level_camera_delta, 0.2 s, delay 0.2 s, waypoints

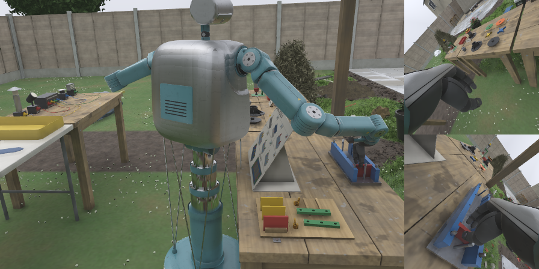R 637 585 1264, 6 100 1, 13 -2 99, 20, tips 15 30 124, 21 64 125, 4 64 125. L -198 387 1937, -1 100 0, -63 -1 -78, 24, tips 15 -27 124, 21 -66 125, 4 -66 125. Base. Camera 655, -1 32 95, 100 4 0

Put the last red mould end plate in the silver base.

R498464497500500500504t500498500i500502500m500502500 L500500500500500500501t500500500i500500500m500500500 B500500500
